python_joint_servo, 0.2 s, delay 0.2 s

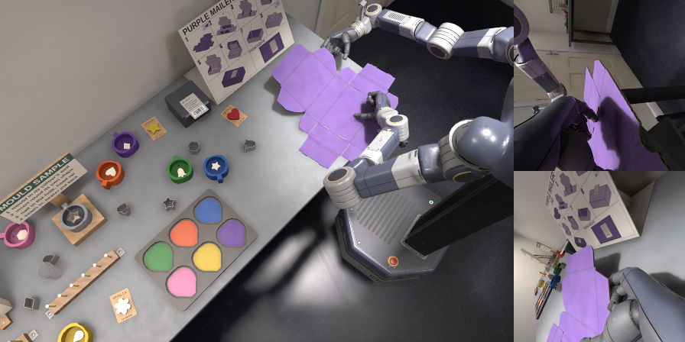R joints 21 53 -30 17 103 -83 -9, 596 -117 62, -38 92 -7, 89 35 -31, 51, tips 15 2 124, 15 93 125, 6 43 74, -10 40 66, -22 39 60. L joints 38 52 -126 110 -16 -47 19, 391 -35 11, 71 1 -70, -6 100 -4, 52, tips 9 -1 123, 13 -91 125, 6 -43 75, -10 -41 66, -21 -39 60. Torso joints 572. Base. Camera 224 815 1183, 25 -32 -92, -78 -62 1
right.servo_j([0.363, 0.917, -0.523, 0.300, 1.797, -1.449, -0.161])
right.gripper.move(0.051)
right.move_thumb(0.015, 0.002, 0.124)
right.move_index(0.015, 0.093, 0.125)
right.move_middle(0.006, 0.043, 0.074)
right.move_ring(-0.010, 0.040, 0.066)
right.move_little(-0.022, 0.039, 0.060)
left.servo_j([0.655, 0.912, -2.198, 1.917, -0.287, -0.815, 0.332])
left.gripper.move(0.052)
left.move_thumb(0.009, -0.001, 0.123)
left.move_index(0.013, -0.091, 0.125)
left.move_middle(0.006, -0.043, 0.075)
left.move_ring(-0.010, -0.041, 0.066)
left.move_little(-0.021, -0.039, 0.060)
torso.move(0.572)
base.move(0.000, 0.000, 0.000)

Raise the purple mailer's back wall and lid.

right.servo_j([0.365, 0.919, -0.538, 0.318, 1.779, -1.463, -0.166])
right.move_thumb(0.014, 0.002, 0.125)
right.move_index(0.016, 0.092, 0.125)
right.move_little(-0.021, 0.039, 0.059)
left.servo_j([0.657, 0.910, -2.201, 1.902, -0.285, -0.801, 0.338])
left.gripper.move(0.050)
left.move_thumb(0.023, -0.003, 0.124)
left.move_index(0.016, -0.092, 0.126)
